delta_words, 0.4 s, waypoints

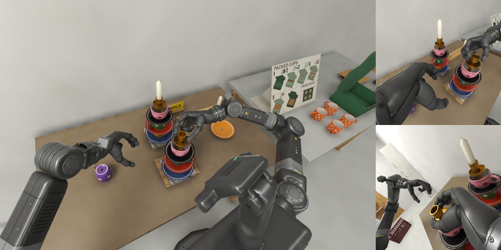R 37 527 399, -46 26 -85, -88 0 48, 36, tips 15 21 124, 24 72 125, 6 73 125, -10 40 66, -21 39 59. L -127 535 316, 57 82 5, 9 0 -100, 60, tips 15 -9 124, 24 -84 126, 7 -84 125, -10 -41 66, -21 -39 59. Base. Camera 786, 8 76 64, 99 -10 0

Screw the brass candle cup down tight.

R right 0 ccw 12 close 26t500512500i500490500m500491500r500500500l501500499 L right 0t500501500i500501500m500500500r500500500l501501499 B500500500
